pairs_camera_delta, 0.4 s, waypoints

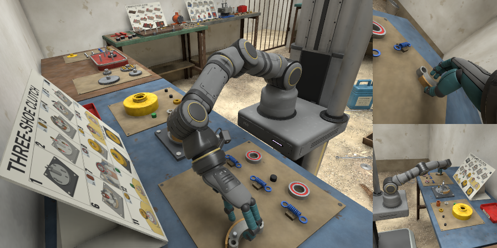R 100 185 403, 18 90 39, 51 25 -82, 31, tips 12 18 105, 20 61 105, 6 61 106. Base. Camera 405, -8 -84 -54

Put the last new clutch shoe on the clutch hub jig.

position x=+0 y=+7 z=+4 grip=+1 thumb thumb_x=+0 thumb_y=+0 thumb_z=+0 index index_x=+0 index_y=+0 index_z=+0 middle middle_x=+0 middle_y=+0 middle_z=+0 | base forward=+0 left=+0 turn_left=+0.0
